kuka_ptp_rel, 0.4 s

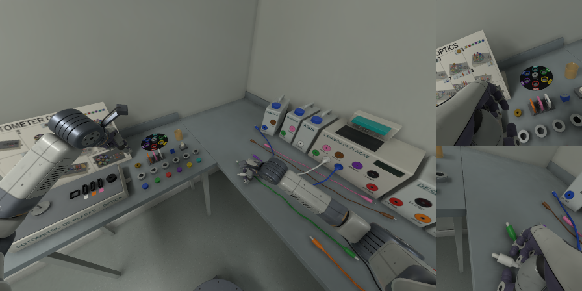R joints 31 38 -48 110 26 -67 62, 544 -124 -2, 2 29 -96, 100 -7 0, 13, tips 17 27 106, 17 67 108, 6 44 74, -10 40 66, -22 39 60. L joints 35 57 -19 123 40 -99 79, 532 343 197, 20 -22 -96, -75 -67 0, 13, tips 17 -27 106, 17 -67 108, 7 -44 74, -10 -40 66, -21 -39 59. Torso joints 714. Base. Head 0 43. Camera 133 0 581, 73 0 -68, 0 -100 0

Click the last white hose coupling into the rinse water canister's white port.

R: GRIP(5.4)
R: SET_thumb({thumb_x 0.4, thumb_y 4.7, thumb_z 0.0})
R: SET_index({index_x 1.7, index_y -5.3, index_z -0.3})
